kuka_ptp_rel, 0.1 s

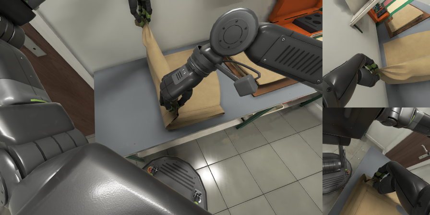R joints 100 9 -78 102 116 -73 -40, 315 108 129, 0 0 -100, -67 74 0, 0, tips 16 41 122, 21 57 126, 4 56 125, -13 51 122, -28 52 109. L joints -40 118 61 83 114 -63 -13, 572 373 213, -1 1 -100, -87 49 1, 2, tips 16 -42 122, 21 -59 125, 4 -59 124, -13 -55 122, -27 -56 109. Torso joints 171. Base. Head 29 52. Camera 147 39 452, 39 29 -87, 47 -88 -9

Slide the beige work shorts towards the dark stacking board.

R: PTP_REL {A1 -0.15, A2 0.74, A3 0.27, A4 -0.21, A5 0.28, A6 -0.64, A7 -0.80}
R: GRIP(0.0)
L: PTP_REL {A1 -0.66, A2 1.94, A3 -0.03, A4 -1.15, A5 0.30, A6 0.68, A7 0.92}
L: GRIP(0.2)
